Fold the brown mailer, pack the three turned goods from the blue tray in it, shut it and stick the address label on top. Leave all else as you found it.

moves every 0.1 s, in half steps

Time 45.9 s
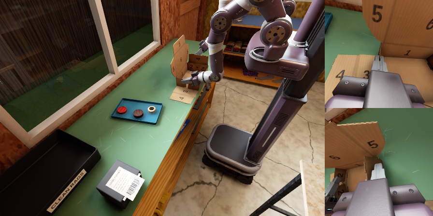C543 R550636527437577510542522588012e593523520 L524649473425547547553499585002e562554448

R497516488503500500540
R495522481503500500516
R496528479
R496528479501500498500
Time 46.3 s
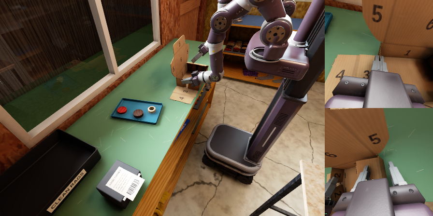C543 R549641524437577512542520588056e590527517 L524649473426547547553499585002e562554448

R497524478505500496500
R497522478512500494500
R502526481517498491500
R506532489519498489500
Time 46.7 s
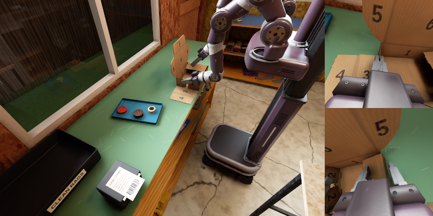C543 R548646520440578518543512589056e587532510 L524649473425547547553499585002e562554448

R511534496519500489500
R512534501517500491500
R514532508517500491500
R515528514516500492500
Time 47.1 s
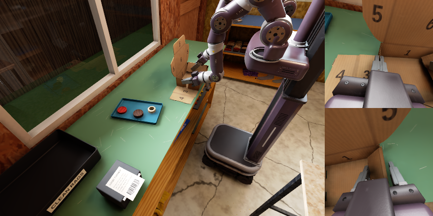C543 R549653520445579528543497590056e585538504 L524649473426547547553499585002e562554448

R513522513512500494500
R508514509509500494500
R505508506
hold
